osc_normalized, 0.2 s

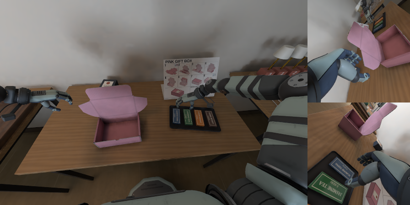R 521 -244 926, 0 2 -100, 27 96 2, 67, tips 13 0 104, 18 79 105, 3 79 105, -11 80 103. L 499 378 1053, 11 -18 -98, -49 85 -21, 44, tips 13 -11 104, 18 -68 105, 3 -68 105, -10 -69 102. Base. Camera 132 -8 1456, 64 -7 -76, -11 -99 0

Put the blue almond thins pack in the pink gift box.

[0.019, 0.138, -0.103, -0.020, 0.008, 0.058, -0.66, 0.000, 0.000, 0.000, 0.000, 0.000, 0.000, 0.000, 0.000, 0.000, 0.000, 0.000, 0.000, 0.001, 0.002, -0.001, 0.000, 0.000, 0.000, -0.11, 0.000, 0.000, 0.000, 0.000, 0.000, 0.000, 0.000, 0.000, 0.000, 0.000, 0.000, 0.000, 0.000, 0.000, 0.000]
